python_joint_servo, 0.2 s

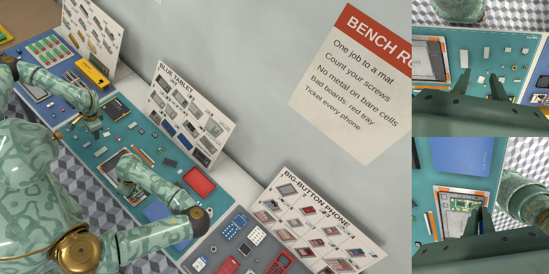R joints 92 29 -102 125 105 -96 17, 353 -84 70, 0 1 -100, -94 -33 -1, 11. L joints 84 52 -89 122 110 -104 93, 406 210 85, 0 0 -100, 18 98 0, 43. Torso joints 296. Base. Camera 57 -499 1282, 48 27 -84, 68 -72 15
right.servo_j([1.607, 0.514, -1.786, 2.177, 1.830, -1.683, 0.299])
right.gripper.move(0.011)
left.servo_j([1.471, 0.913, -1.547, 2.134, 1.916, -1.818, 1.616])
left.gripper.move(0.043)
torso.move(0.296)
base.move(0.000, 0.000, 0.000)

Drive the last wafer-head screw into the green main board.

right.servo_j([1.647, 0.502, -1.834, 2.171, 1.819, -1.629, 0.798])
right.gripper.move(0.000)
left.servo_j([1.471, 0.913, -1.546, 2.133, 1.917, -1.818, 1.616])
